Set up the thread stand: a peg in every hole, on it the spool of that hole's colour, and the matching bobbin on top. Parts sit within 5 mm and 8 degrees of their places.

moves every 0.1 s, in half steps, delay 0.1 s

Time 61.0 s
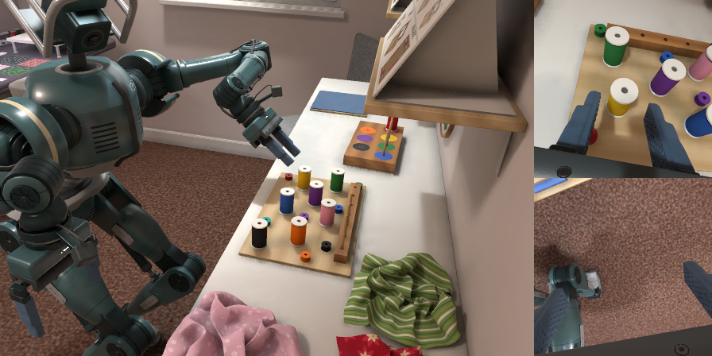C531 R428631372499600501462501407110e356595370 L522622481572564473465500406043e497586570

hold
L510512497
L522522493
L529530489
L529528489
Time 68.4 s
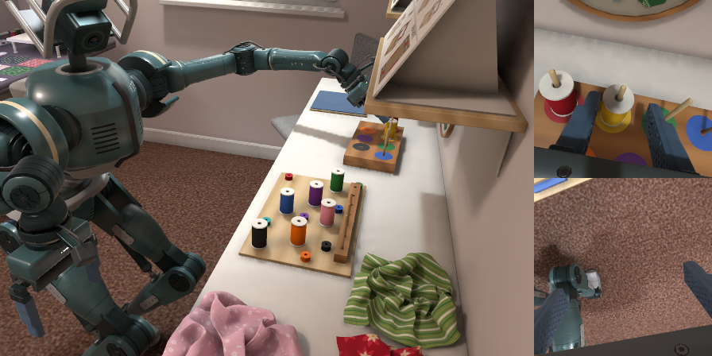C531 R428631372499600501462501407110e356595370 L591617541572564473465500406043e487593593

L426468450499502497500
L426484431499502497500
L431498424499504497500
L435506419499504497500
L437512418
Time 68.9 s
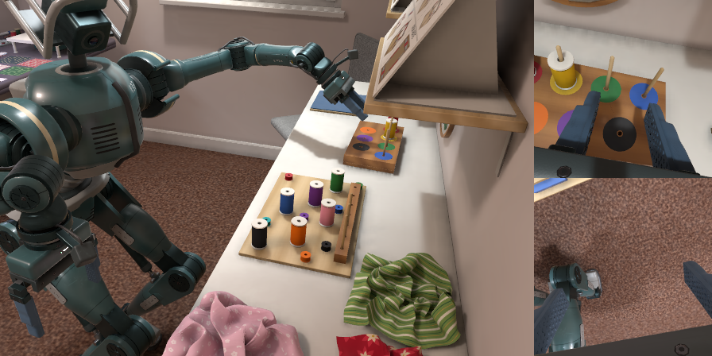C531 R428631372499600501462501407110e356595370 L572611526573562471463500407043e483592598

L440512416499502497500e515494480
L438514414499504497500e517490476
L438514416499504497500
L440514416499504497500
L442512415
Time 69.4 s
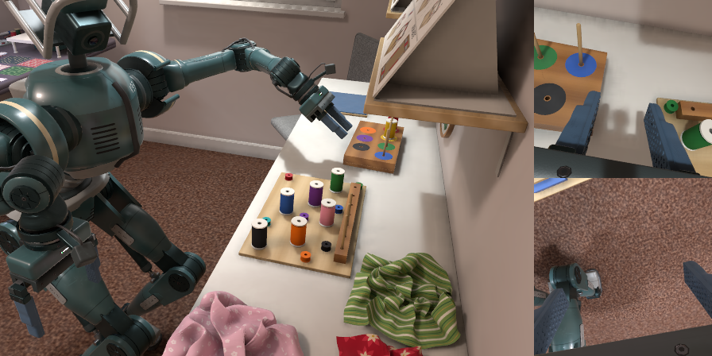C531 R428632372499600501462501407110e356595370 L555615504574560469461500408043e487591592

L443516413499502497500
L448520417499502497500
L454522423499504497500e526500443
L471520442e519496451
L489518463
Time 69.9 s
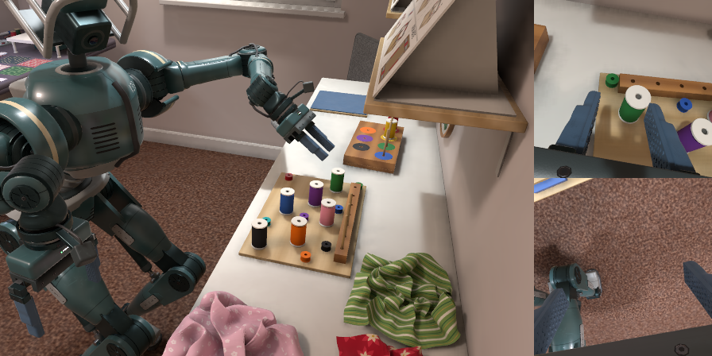C531 R428631372500600501462501407110e356595370 L542620482574558466458500409043e495591578

L501512485
hold
L500500500
hold
L503502499
L513510494
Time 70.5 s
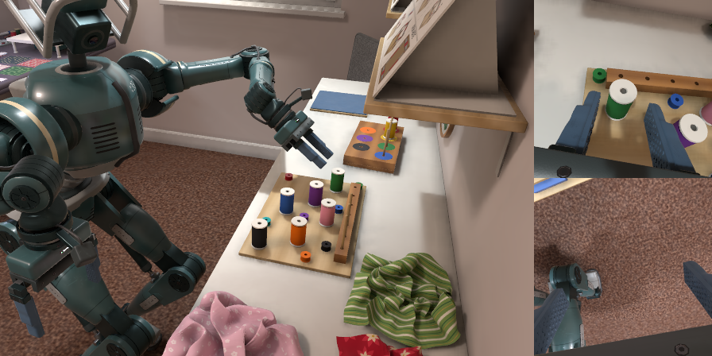C531 R428631372500600501462501407110e356595370 L541622479574558466459500409043e496591573

L523520489
L528528486
L527530488
L524524491
L517516493
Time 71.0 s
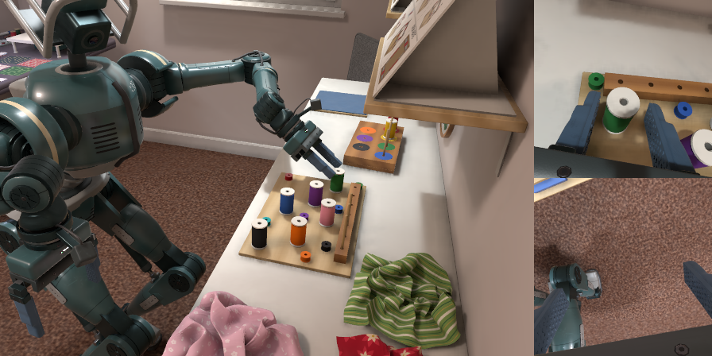C531 R428631372500600501462501407110e356595370 L547628476574558466459500409043e497594570

L510508495
L503504497
hold
hold
L500500500500500500483
hold
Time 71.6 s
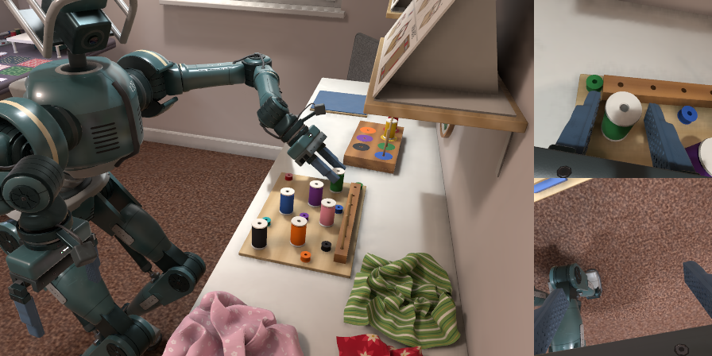C531 R428631372500600501462501407110e356595370 L549629475574558466458500409043e498595569

hold
hold
hold
hold
L500500500500500500494
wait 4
L502484501
L504466506
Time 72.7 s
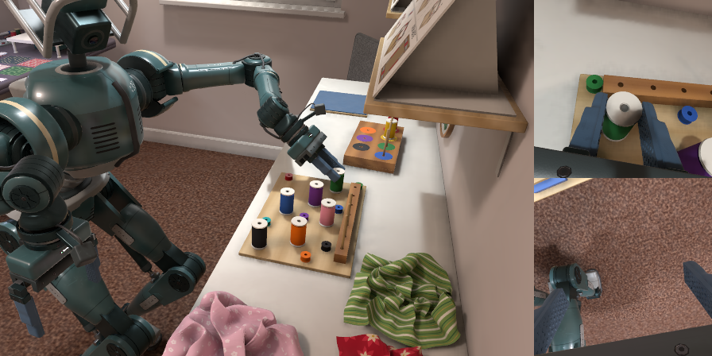C531 R428631372500600501462501407110e356595370 L549629475574558466458500409031e498595569

L518446521498498499500
L533436541
L549436561500496500500e484472541
L560444573e481474544
L564454579500496500500
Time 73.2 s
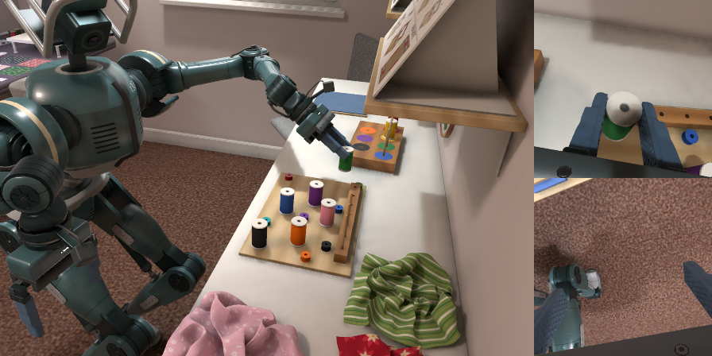C531 R428631372500600501462501407110e356595370 L556616483575557467460500408031e496590575

L565456581500496500500
L564456579500496500500
L564456579501494498500
L569466576
L568478567500496500500
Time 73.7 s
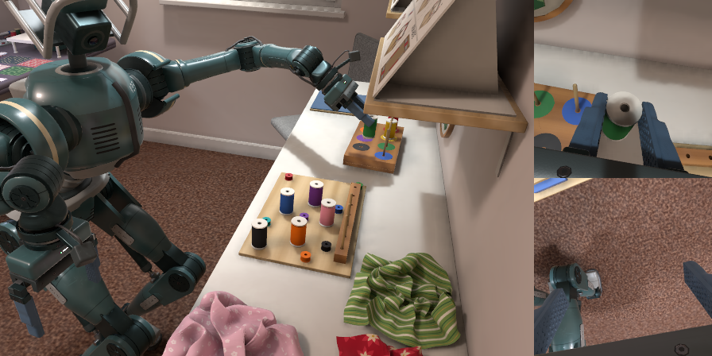C531 R428631372500600501462501407110e356595370 L573604504576558470463500407031e492587584

L557492549
L540504526e501498496
L521506511
hold
hold
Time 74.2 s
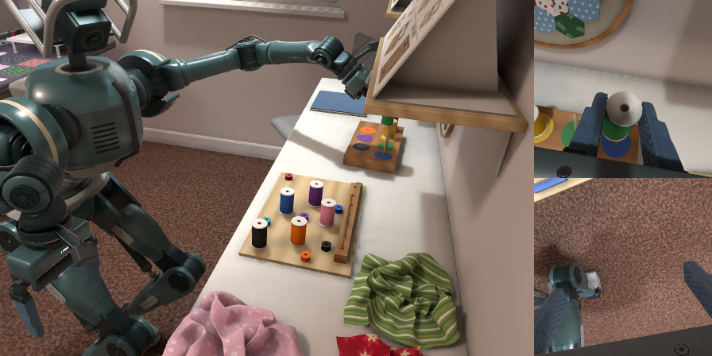C531 R428631372500600501462501407110e356595370 L586602515576558471465500406031e492587584

hold
L510500520
L523500539
L528500549
L524500542
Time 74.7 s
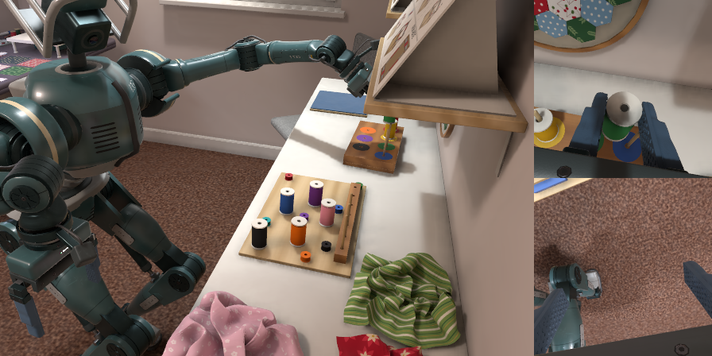C531 R428631372500600501462501407110e356595370 L589602520576558471465500406031e491588585

L514502528
L506504513
L503506505
L502508501
L500510500
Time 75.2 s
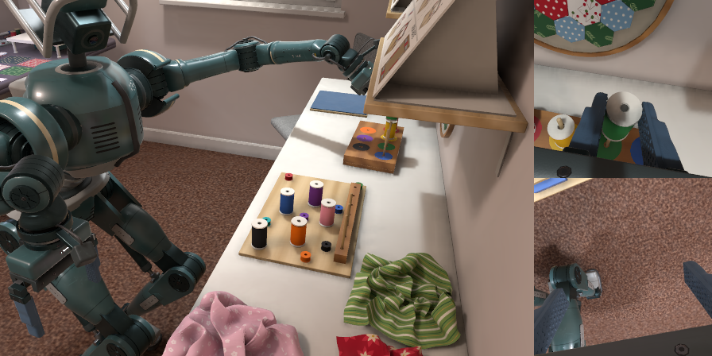C531 R428631372500600501462501407110e356595370 L592603526576558471465500406031e491589586

L500512500
L499524502
L499538502
L497552501
L498562499
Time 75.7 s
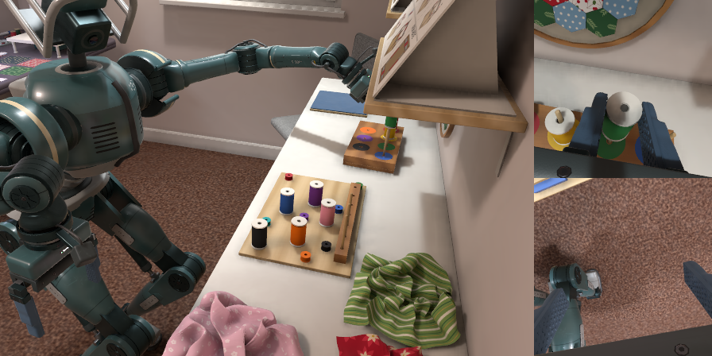C531 R428631372500600501462501407110e356595370 L592609526577557471465500406031e490591587

L498562499
L498554499
L500536500
L499520502
hold
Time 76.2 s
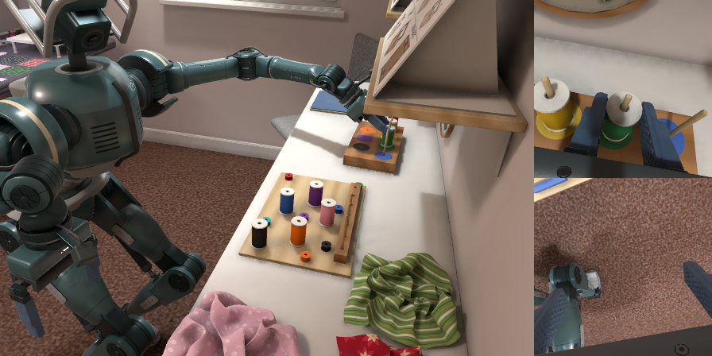C531 R428631372500600501462501407110e356595370 L591623526577557471465500406031e490596589

hold
hold
hold
hold
L501500498500500500512
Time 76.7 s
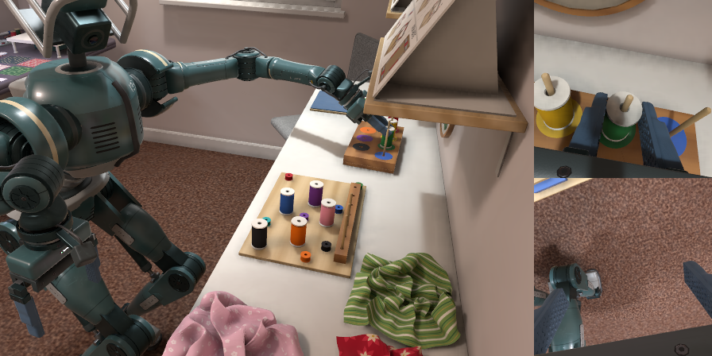C531 R428631372500600501462501407110e356595370 L591623526577557471465500406031e490597589

hold
hold
hold
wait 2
L490490505
L478476507e487484519
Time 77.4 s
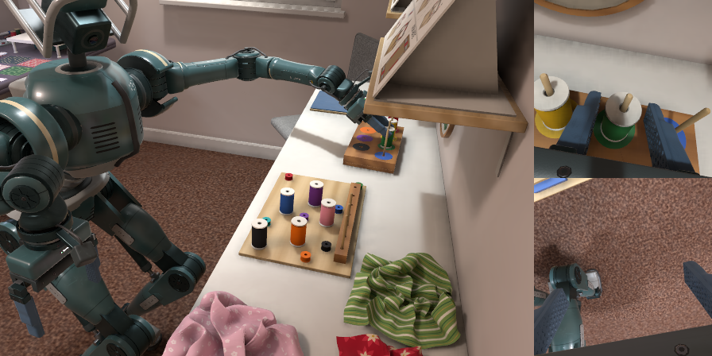C531 R428631372500600501462501407110e356595370 L591623526577557471465500406043e490597589

L456458504
L436452495
L422458476499500497500
L415470457
L417484440
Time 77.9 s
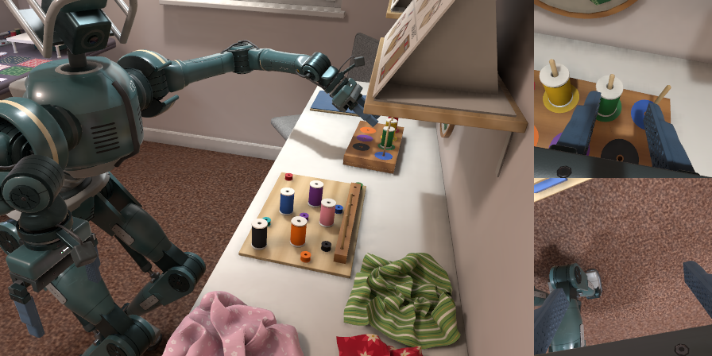C531 R428631372500600501462501407110e356595370 L578614525577557471465500406043e485593596

L417492432500500500500
L420500424499500497500
L424506424e517488474
L425510422
L425508422499500497500
